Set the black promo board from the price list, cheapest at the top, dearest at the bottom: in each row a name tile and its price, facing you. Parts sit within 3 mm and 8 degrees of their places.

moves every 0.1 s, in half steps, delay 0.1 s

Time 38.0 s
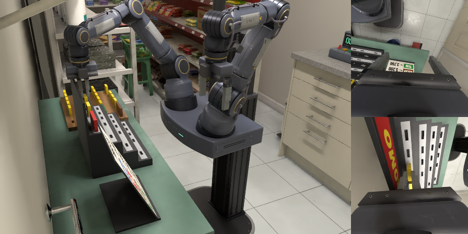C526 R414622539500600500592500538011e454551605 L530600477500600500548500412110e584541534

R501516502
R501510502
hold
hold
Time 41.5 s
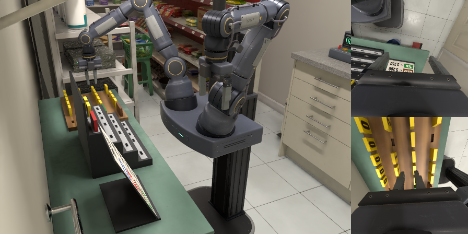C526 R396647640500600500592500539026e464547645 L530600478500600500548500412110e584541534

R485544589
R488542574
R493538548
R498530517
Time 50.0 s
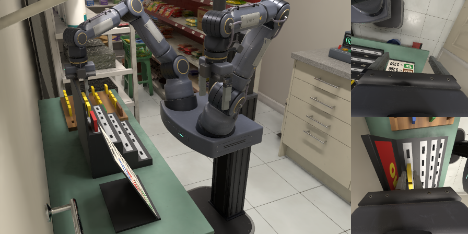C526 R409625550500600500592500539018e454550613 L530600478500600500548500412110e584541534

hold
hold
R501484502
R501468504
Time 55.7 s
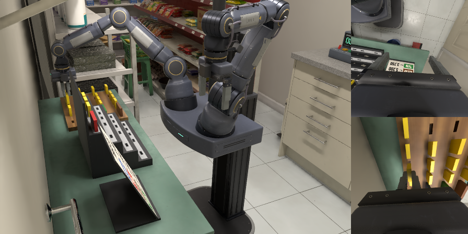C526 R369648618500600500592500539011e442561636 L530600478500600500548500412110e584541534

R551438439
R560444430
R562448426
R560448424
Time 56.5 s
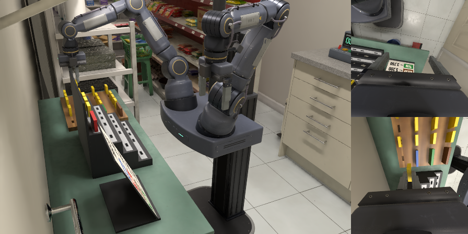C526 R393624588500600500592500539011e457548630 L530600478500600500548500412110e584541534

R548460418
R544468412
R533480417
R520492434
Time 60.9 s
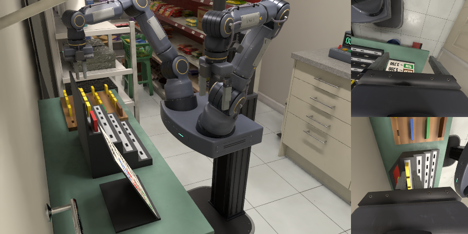C526 R406613566500600500592500539018e459546624 L530600478500600500548500412110e584541534

R520572576
R518576570
R518578567
R521582567
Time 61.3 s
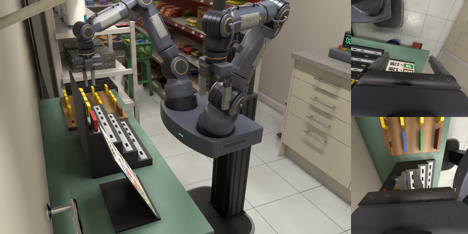C526 R410630583500600500592500538026e465544634 L530600478500600500548500412110e584541534

R521582567
R518580567
R516576561
R515572554
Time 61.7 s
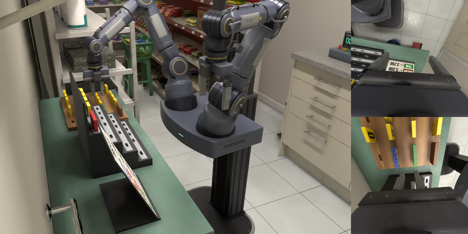C526 R414648598500600500592500539026e464545638 L530600478500600500548500412110e584541534

R510556533
R505536514
R504518502
hold
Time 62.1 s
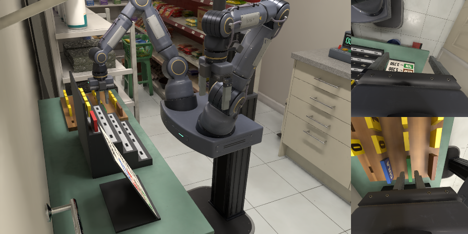C526 R416659604500600500592500539026e461547637 L530600478500600500548500412110e584541534

hold
hold
R500516500
R500532500
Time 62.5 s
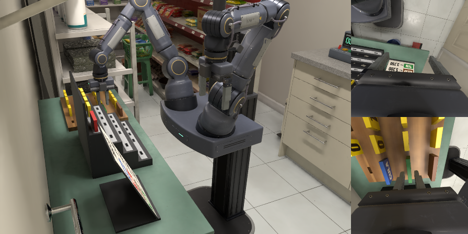C526 R416661604500600500592500539026e460547637 L530600478500600500548500412110e584541534

R501534502
R501526502
R503514500
hold
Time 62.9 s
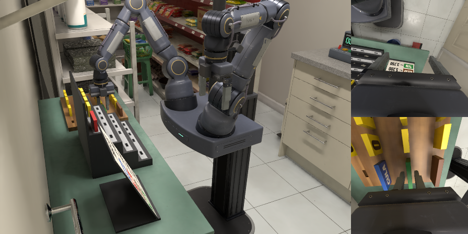C526 R416667604500600500592500538026e457549636 L530600478500600500548500412110e584541534

hold
R501500502500498500474
hold
R501498502500500500500
R502498499
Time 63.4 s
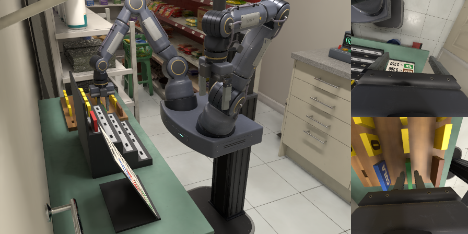C526 R416667604500600500592500539013e456549635 L530600478500600500548500412110e584541534

hold
hold
hold
hold
R501480502
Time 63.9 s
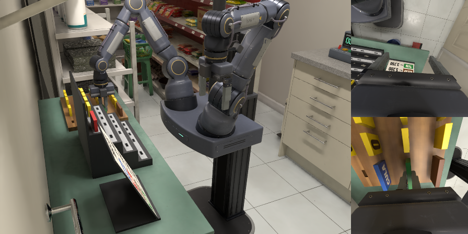C526 R416667604500600500592500539011e456549635 L530600478500600500548500412110e584541534

R501456502
R503426498
R506406491
R510404467
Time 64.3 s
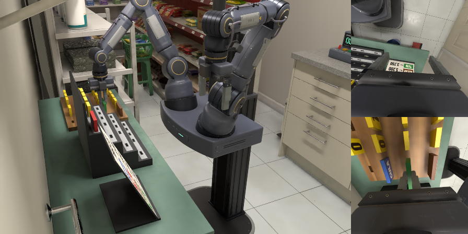C526 R416655603500600500592500539011e462546638 L530600478500600500548500412110e584541534

R518414444
R522424426
R523436417
R526454408
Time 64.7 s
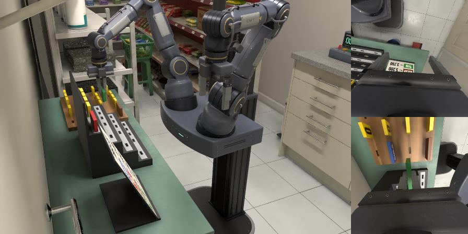C526 R420635588500600500592500539011e470542637 L530600478500600500548500412110e584541534

R530472400
R530486397
R530492394
R530496394
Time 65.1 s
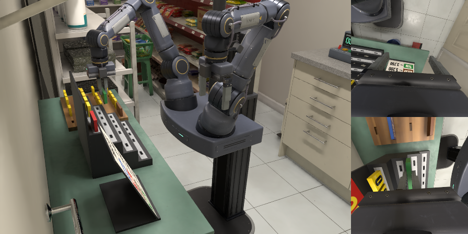C526 R426631565500600500592500539011e464544627 L530600478500600500548500412110e584541534

R530496397
R531496396
R531496396
R530496397
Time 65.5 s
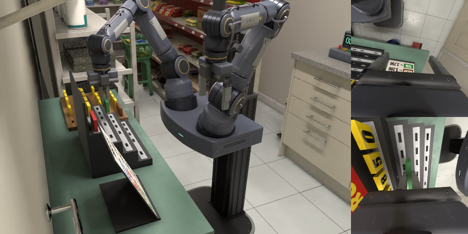C526 R433631541500600500592500539011e459547611 L530600478500600500548500412110e584541534

R528494398
R530494394
R530496397
R528498411
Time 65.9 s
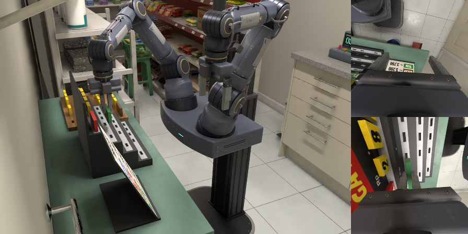C526 R439630518500600500592500539011e458554592 L530600477500600500548500412110e584541534

R523502427
R513512458
R505520486
R500514500
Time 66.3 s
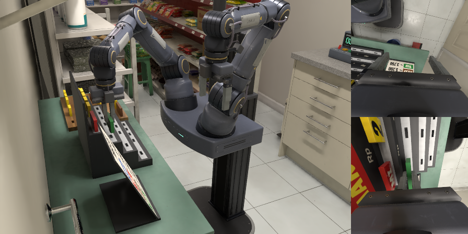C526 R442632507500600500592500539011e459558583 L530600477500600500548500412110e584541534

R500504503
hold
hold
R501508504
R502516506
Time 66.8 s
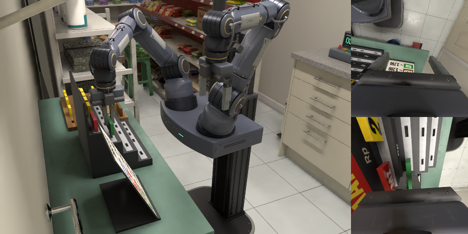C526 R442633507500600500592500539011e459559582 L530600477500600500548500412110e584541534

R501520504
R501518504
R500518503
R501516502
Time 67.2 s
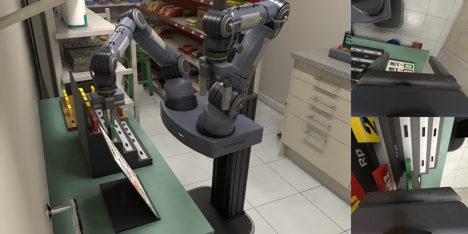C526 R442638507500600500592500539011e458559582 L530600477500600500548500412110e584541534

hold
hold
R500500503500500500515
hold
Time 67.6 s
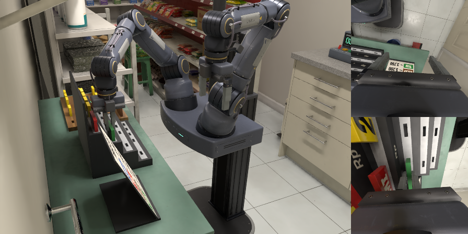C526 R442640507500600500592500539011e458560581 L530600477500600500548500412110e584541534

hold
hold
R502498503
hold
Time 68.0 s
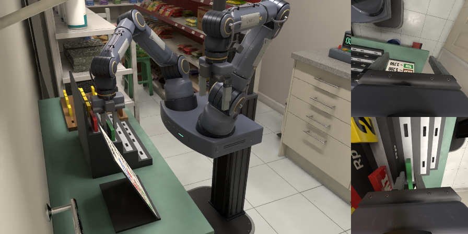C526 R442640507500600500592500539026e458560581 L530600477500600500548500412110e584541534

hold
hold
R501480502
R499462506
R495458524
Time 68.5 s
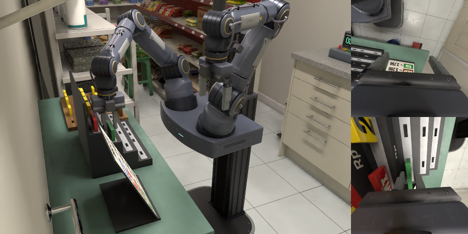C526 R442639507500600500592500539026e458560582 L530600477500600500548500412110e584541534

R488466547
R478480574
R472494596
R470506606
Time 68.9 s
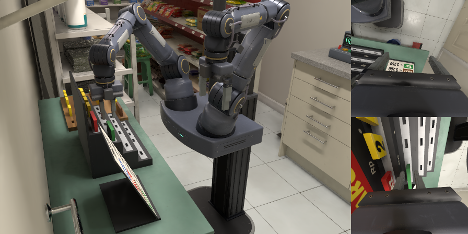C526 R439632520500600500592500539026e458552596 L530600477500600500548500412110e584541534

R471512605
R470514606
R470514606
R470514603
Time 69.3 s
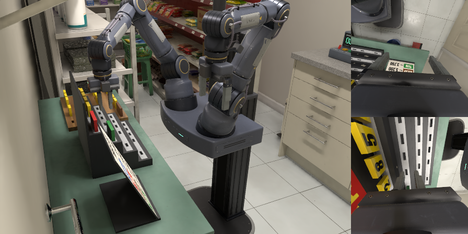C526 R432634542500600500592500539026e458547613 L530600477500600500548500412110e584541534

R470514603
R471516605
R471516605
R470518603
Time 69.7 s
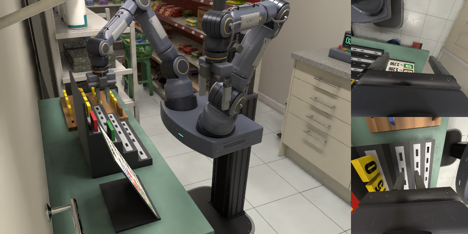C526 R425638565500600500592500539026e462545627 L530600478500600500548500412110e584541534

R470520600
R470526603
R472530599
R472532599
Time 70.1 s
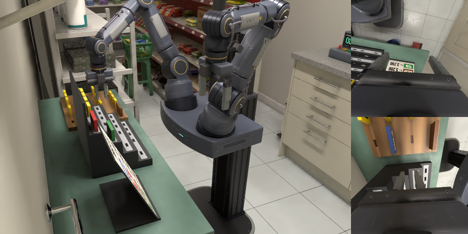C526 R418643587500600500592500539026e465544636 L530600478500600500548500412110e584541534

R472532599
R472534602
R474532595
R474532588
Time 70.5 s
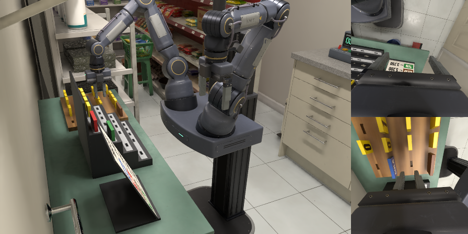C526 R413650606500600500592500539026e466545640 L530600478500600500548500412110e584541534

R479532571
R489530541
R498528517
R501516504
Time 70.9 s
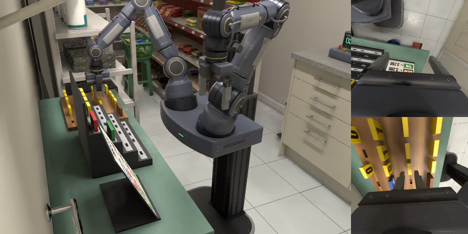C526 R408657622500600500592500539026e463547643 L530600478500600500548500412110e584541534

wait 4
R502498499
hold
R502500499
hold
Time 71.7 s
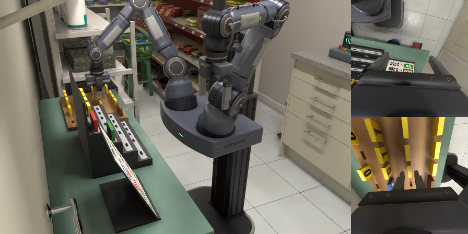C526 R408660622500600500592500539026e462548643 L530600478500600500548500412110e584541534

hold
hold
R502516499
R500532500
R501534502
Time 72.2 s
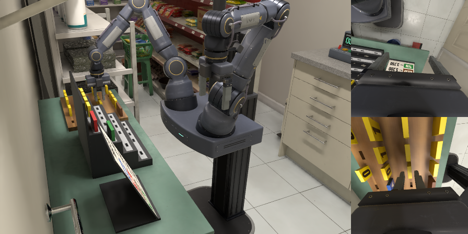C526 R408663622500600500592500539026e459549642 L530600478500600500548500412110e584541534

R503526500
R503514500
hold
hold
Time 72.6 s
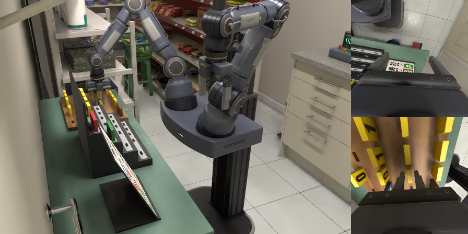C526 R408667622500600500592500539026e457550642 L530600478500600500548500412110e584541534

R501498502500500500474
hold
hold
hold
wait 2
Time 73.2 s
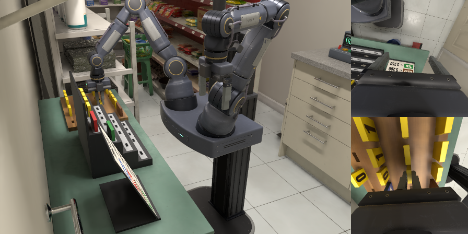C526 R408667622500600500592500539011e457551642 L530600478500600500548500412110e584541534

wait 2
R500482500
R500460500
R503430498
R506412491
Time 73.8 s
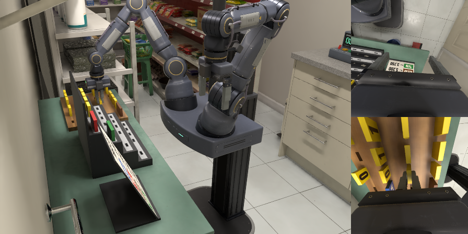C526 R408663622500600500592500539011e459549642 L530600478500600500548500412110e584541534

R510414470
R516430445500500500500
R522444423
R524454412
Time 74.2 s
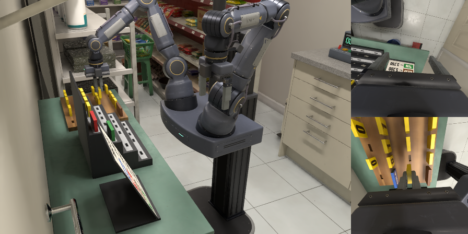C526 R410646615500600500592500539011e469544643 L530600478500600500548500412110e584541534

R526460408
R527462407
R527464407
R527468407
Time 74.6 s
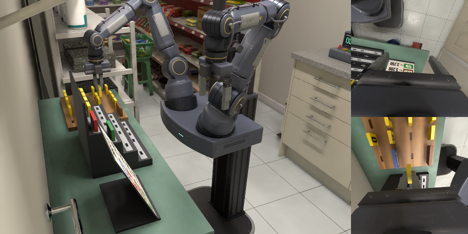C526 R416635592500600500592500539011e469543638 L530600478500600500548500412110e584541534

R528478404
R528490401
R528494398
R528494401
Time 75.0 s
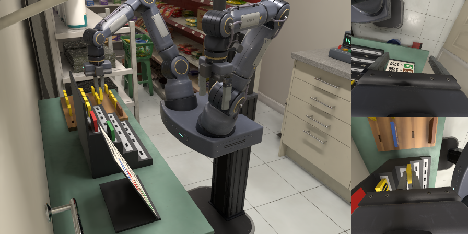C526 R422631571500600501592500539011e463544628 L530600478500600500548500412110e584541534

R530494400
R528494401
R528494401
R528496404
